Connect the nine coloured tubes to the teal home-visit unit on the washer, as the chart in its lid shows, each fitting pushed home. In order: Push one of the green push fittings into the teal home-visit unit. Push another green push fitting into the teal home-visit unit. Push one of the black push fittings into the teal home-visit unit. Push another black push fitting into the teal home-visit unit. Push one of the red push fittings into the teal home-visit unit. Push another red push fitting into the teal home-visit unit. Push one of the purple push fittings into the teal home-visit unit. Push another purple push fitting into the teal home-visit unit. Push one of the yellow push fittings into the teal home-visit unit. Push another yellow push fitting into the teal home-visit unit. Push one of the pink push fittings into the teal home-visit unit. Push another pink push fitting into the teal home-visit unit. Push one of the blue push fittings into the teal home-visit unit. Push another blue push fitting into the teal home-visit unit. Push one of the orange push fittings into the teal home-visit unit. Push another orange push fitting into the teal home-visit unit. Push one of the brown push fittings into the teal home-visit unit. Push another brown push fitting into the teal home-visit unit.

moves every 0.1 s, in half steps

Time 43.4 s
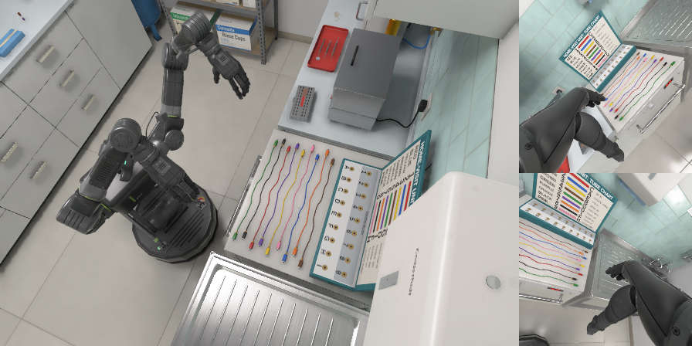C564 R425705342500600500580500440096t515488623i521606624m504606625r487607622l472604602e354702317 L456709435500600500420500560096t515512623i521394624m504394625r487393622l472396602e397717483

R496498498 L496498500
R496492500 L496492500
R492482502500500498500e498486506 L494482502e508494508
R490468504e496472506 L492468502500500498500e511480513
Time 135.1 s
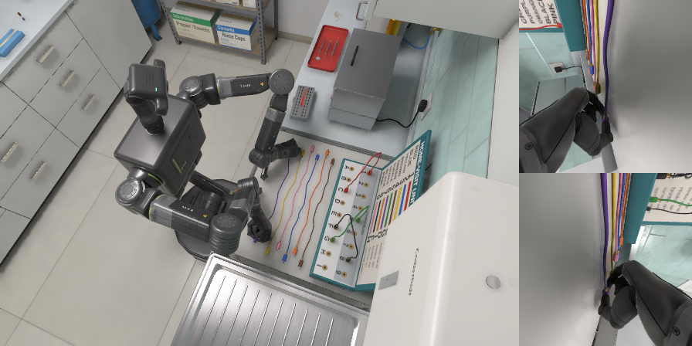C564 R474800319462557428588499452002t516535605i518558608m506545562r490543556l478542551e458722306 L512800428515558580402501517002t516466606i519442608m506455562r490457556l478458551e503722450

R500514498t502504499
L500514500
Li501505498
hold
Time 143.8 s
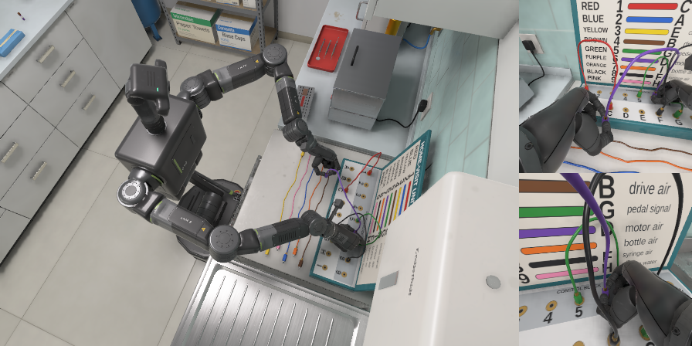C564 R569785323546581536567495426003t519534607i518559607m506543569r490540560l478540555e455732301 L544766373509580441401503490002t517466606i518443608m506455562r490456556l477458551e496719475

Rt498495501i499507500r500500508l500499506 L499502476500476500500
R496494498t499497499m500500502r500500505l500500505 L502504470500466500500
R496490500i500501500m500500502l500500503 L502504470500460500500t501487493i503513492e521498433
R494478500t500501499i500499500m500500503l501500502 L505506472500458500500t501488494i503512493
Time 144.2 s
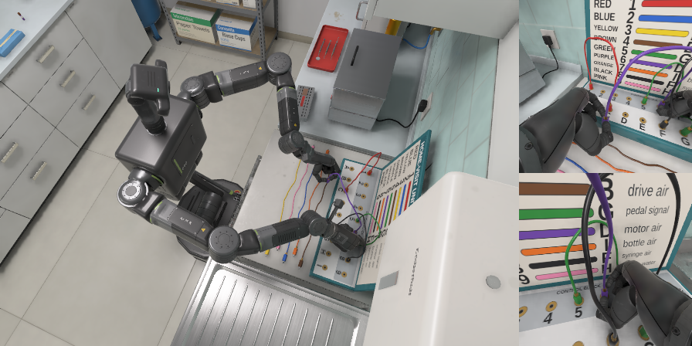C564 R568784323546581536567495426009t517530606i518564608m507543572r490540567l478539561e455732301 L546768367522580444406503466002t517466606i518443608m506455562r490456556l477458551e500720465

R492468500 L507506474502458500500
R484454497l501500500 L507508476502460500500t501486492i501514491
R470446494l500500499 L511508473500462500500i496511492
R445444489l500500498 L520512467500466500500t504489494i496509494
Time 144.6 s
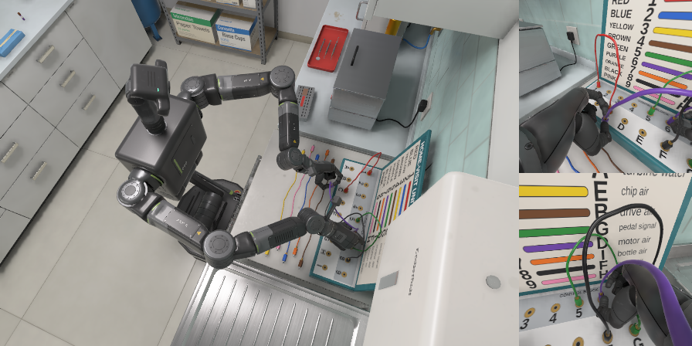C564 R564775322546581536567495426007t517531606i518563608m507543574r490540567l479539561e453727296 L549770362536580453419502442000t514465606i524444608m506455562r490456556l477458551e503721450

R421450488 L532518458500474500500i497510493e502514416
R403460489 L542522458502484498500e498514428
R393464491500498500500t500496500i500503500e432468425 L544526462e497516440
R394472495502496502500t500495500i500504500 L539522472t503486492i503514491
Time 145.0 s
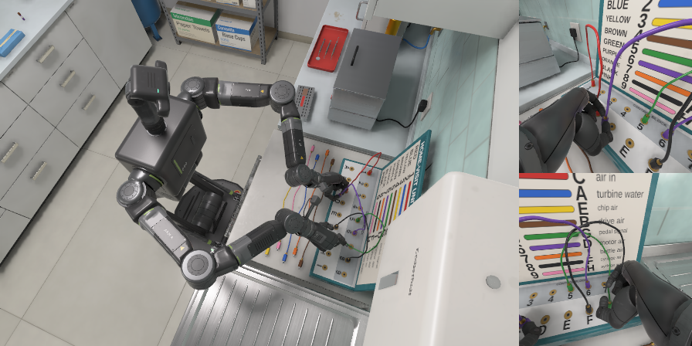C564 R545767319546581536567494426010t517529606i518565608m507543574r490540567l479539560e441720281 L558775354541581457425503434002t516466606i518443608m506455562r490456556l477458551e503724435

R400476503502492502500 L531514482t503483490i504516489
R414486510502492502500 L518506493t503480488i504519487
R429494518502494500500 Lt503484491i503516490r500500499
R449506521502496502500 Lt503487494i503513493
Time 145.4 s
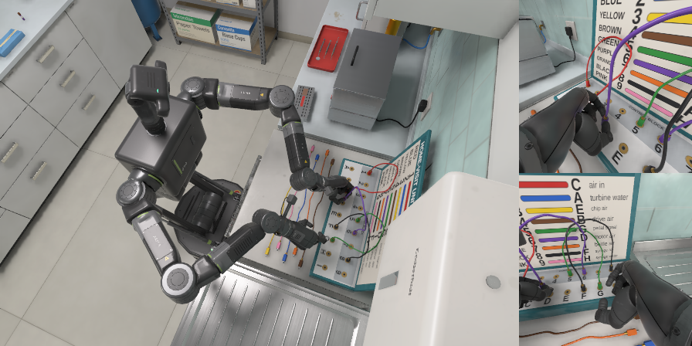C564 R529765322545580539570496429014t517526606i518567608m507543574r490540567l479539560e429718272 L561776352541580457425503434002t516466606i519443608m506455562r490456555l477458551e502726431

R467512522 Lt503487493
R485508515
R492502508500498500500
hold
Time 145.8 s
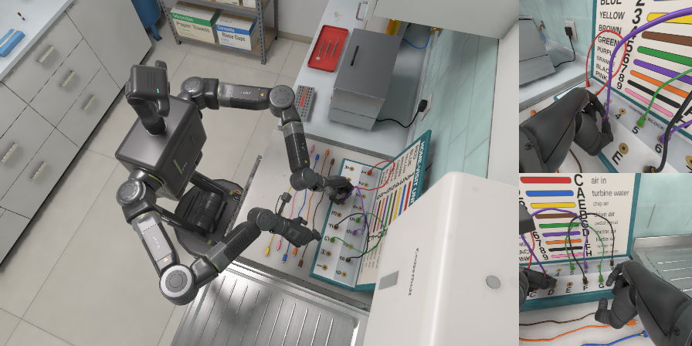C564 R526766324544581540571496430014t517526606i518567608m507543574r490540567l479539560e428719271 L561776352541580457425503434002t517466607i518443609m506455562r490457555l477458551e502726431

hold
hold
hold
hold
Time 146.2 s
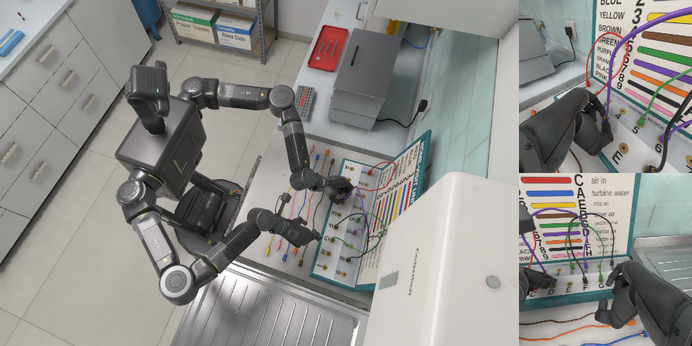C564 R526766324544580540571496430014t517526606i518567608m507543574r490540567l479539560e428719270 L561776352541580457425503434002t517466607i518443609m506455562r490457555l477458551e502726431

R500496504 L500498504
R500496506
hold
hold
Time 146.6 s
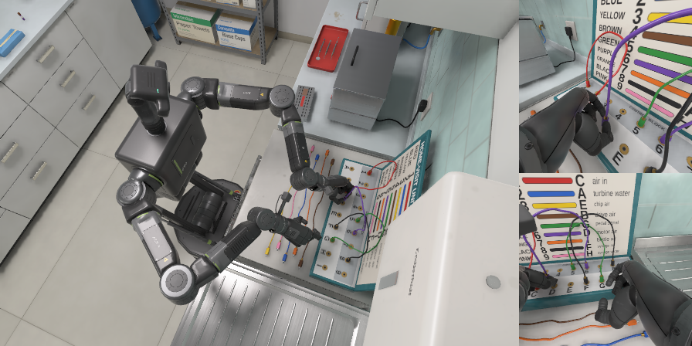C564 R526766324544580540571496430014t517526606i518567608m507543574r490540567l479539560e428719271 L561776353541580457425503434002t517466607i519443609m506455562r490457555l477458551e502726432

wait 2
L496506500492500496500
L496516500486500491500
L496522502488500493500
L498518502
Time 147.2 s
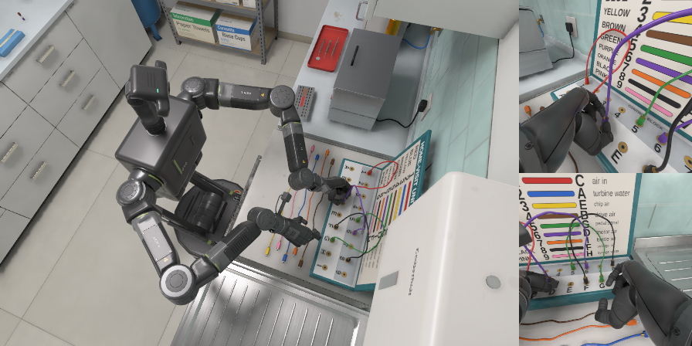C564 R526766324544580540571496430014t517526606i518567608m507543574r490540567l479539560e428719271 L561779352544576452425502434002t517466607i519443609m506455562r490457555l477458551e502729433

L500514502
L500510500
L498508500
L496508500
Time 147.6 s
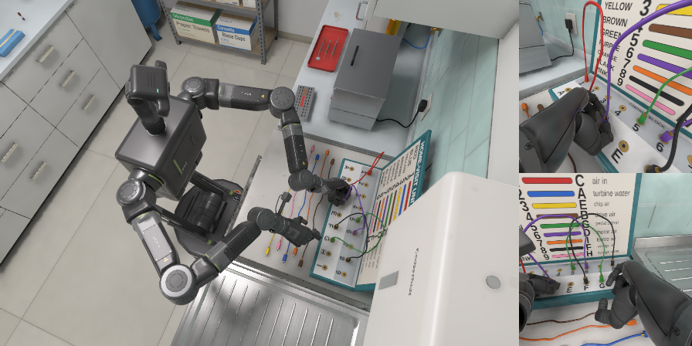C564 R526766324544580540571496430014t517526606i518567608m507543574r490540567l479539560e428719271 L561781352545575452425502434002t517466607i519443609m506455562r490457555l477458551e502731433

L496510500t502484491i503515490r500500501
L498512500t503482489i504517488
L498512500500500500500t503479488i504519487
Lt503477486i504521485
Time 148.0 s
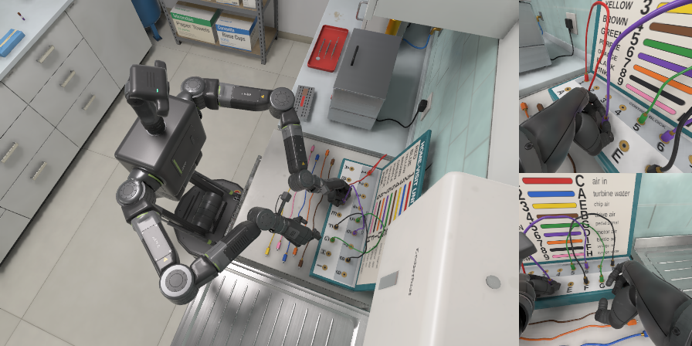C564 R526766324544580540571496430014t517526606i518567608m507543574r490540567l479539560e428719271 L561782352545575452425502434002t517466606i518443608m506455562r490457556l477458551e502731433

Lt504475484i506523483
Lt504474482i506524481
hold
hold
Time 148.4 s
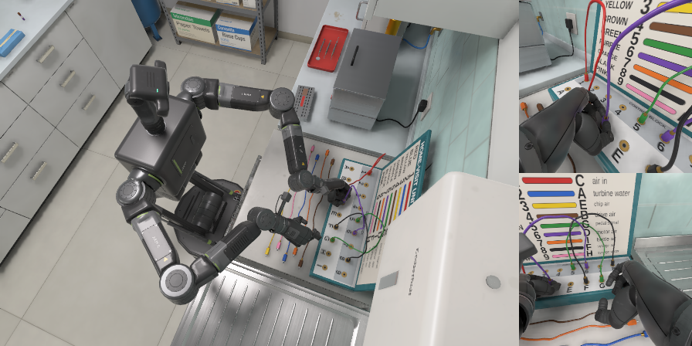C564 R526766324544581540571496430014t517526606i518567608m507543574r490540567l479539560e428719271 L561782352545575452425503434002t517466606i518443608m506455562r490457556l477458551e502731433

hold
hold
L496508500513500511500
L496508500523500523500e496482466
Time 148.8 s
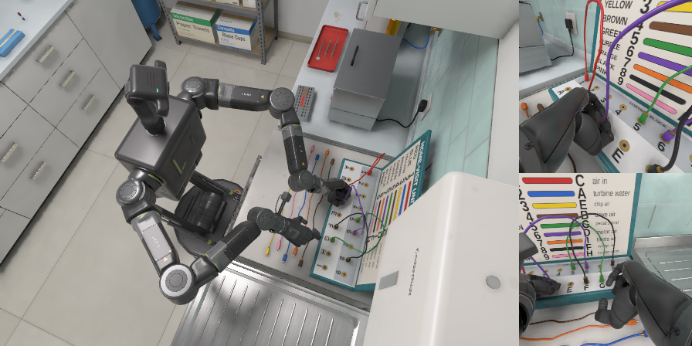C564 R526766324544581540571496430014t517526606i518567608m507543574r490540567l479539560e428719271 L561782353544577454425503434002t518466607i518443608m506455562r490457556l477458551e502731432

L496506500529500529500
L496506500531502528500
L494506500534502530500
L494506500531500528500
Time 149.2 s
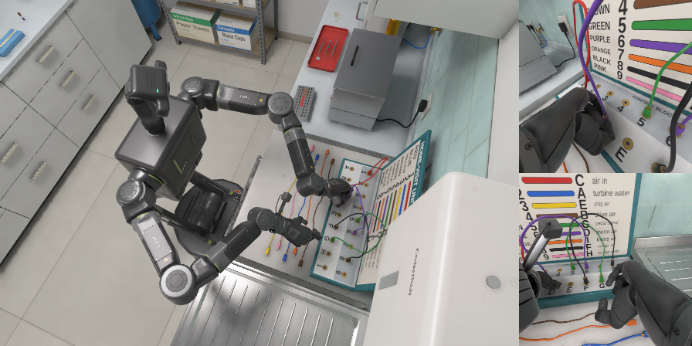C564 R526766324544581540571496430014t517526606i518567608m507543574r490540567l479539560e428719271 L561783353527592472424502435002t520466607i518443608m506455562r490457556l477458551e501727423

L492510500521500519500
L492516502
L492522504
L494526502
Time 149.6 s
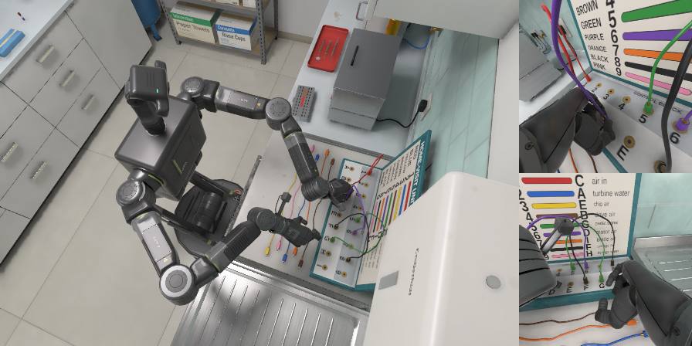C564 R526766324544580540571496430014t517526606i518567608m507543574r490540567l479539560e428719271 L561783353521596480424503435002t521466606i518443608m506455562r490457556l477458551e499727418

L494528502
L496530500
L496524500
L496526500
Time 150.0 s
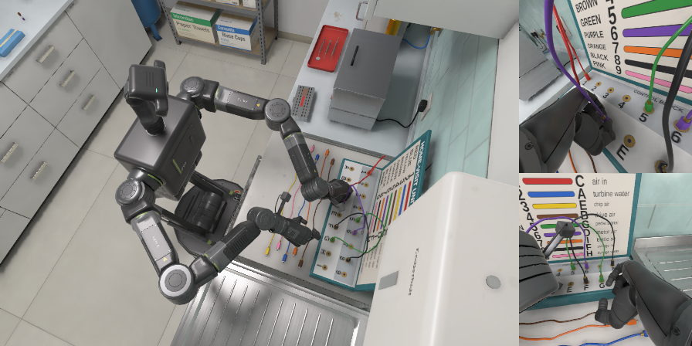C564 R526766324544580540571496430014t517526606i518567608m507543574r490540567l479539560e428719271 L560785353521596480424503435002t521466606i518443608m506455562r490457556l477458551e499728418

hold
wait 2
Rt499498500i499502500 L498514500t501477486i505521486
Rt499492501i499507500 L498504502t500490495i502510495
Rt498488503i498512503 L498502502t500501500i500501500
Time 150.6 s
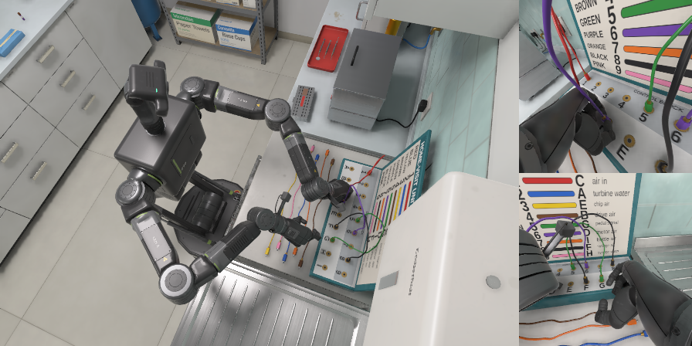C564 R526766324544580540571496430019t517523606i517570608m507543574r490540567l479539560e428719271 L560785353520596480424502435002t521466606i518443608m506455562r490457556l477458551e499728418

Rt498485510i498516511 L498500500i500499500
Rt499486515i499512516 Lt500502500i500498500
Rt501491513 L496496500t500503500i500497500
R498498502i500504505 L496494500t500504501i499497500
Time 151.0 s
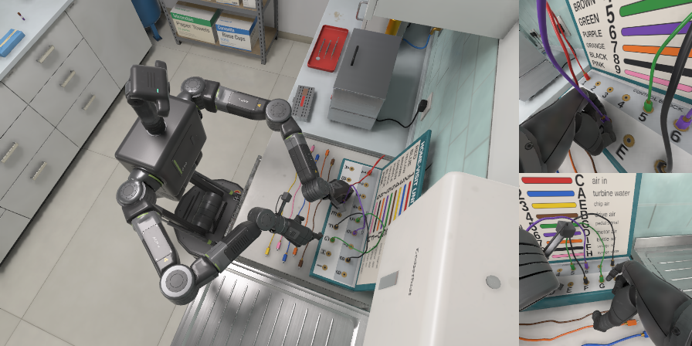C564 R526766324544580540571496430045t515505622i515588624m507543574r490540567l479539560e428719271 L560785353519596480424502435005t521468606i518441608m506455562r490457556l477458551e499728417

Rt500500502 L496490500t500502500i499497500
Rt499499501 L496484502i500497500m500501502r500501501l500501501
L496476504t499499500m500501506r500500503l501502503
L494468506t498499500m500502507r500501504l501502505e502478504
